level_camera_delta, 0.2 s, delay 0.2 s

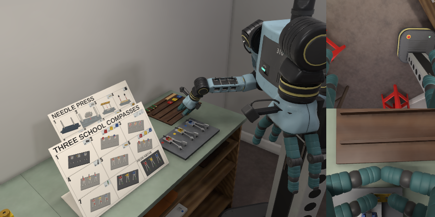R 77 758 1240, -37 86 34, 67 0 75, 0, tips 19 -6 109, 19 7 108, -19 16 110, -19 -12 110. L 209 346 387, 0 100 0, -17 0 99, 112, tips 19 66 131, 19 -66 131, -19 -66 131, -19 66 131. Base. Camera 814, -2 51 86, 100 5 0

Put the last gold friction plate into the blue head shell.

R522512454500500499501t500501500i500499499m500496498r500504498 L500500500500500500500 B500500500
